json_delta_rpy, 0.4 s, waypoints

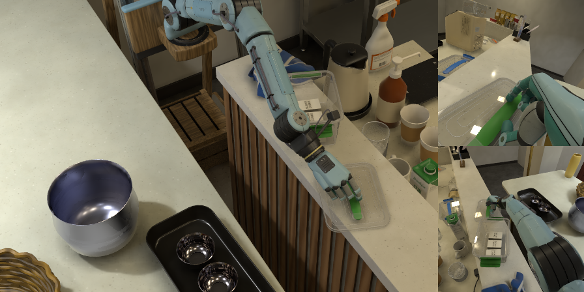R 1108 -10 21, 30 35 -89, 95 -6 30, 25, tips 15 17 106, 20 70 125, 6 43 75, -10 40 66, -21 39 60. Camera 2007 -750 1425, -63 27 -73, 46 89 -7

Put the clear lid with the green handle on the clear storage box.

{"arm": {"position": {"x": 1.3, "y": 3.7, "z": 5.2}, "rotation": {"roll": -12.7, "pitch": -3.3, "yaw": 22.9}, "thumb": {"thumb_x": 0.8, "thumb_y": -0.9, "thumb_z": 0.6}, "index": {"index_x": 1.0, "index_y": -2.0, "index_z": 0.3}, "middle": {"middle_x": 0.0, "middle_y": 0.0, "middle_z": 0.1}, "ring": {"ring_x": -0.1, "ring_y": 0.0, "ring_z": 0.1}, "little": {"little_x": 0.8, "little_y": -0.1, "little_z": -0.4}}}
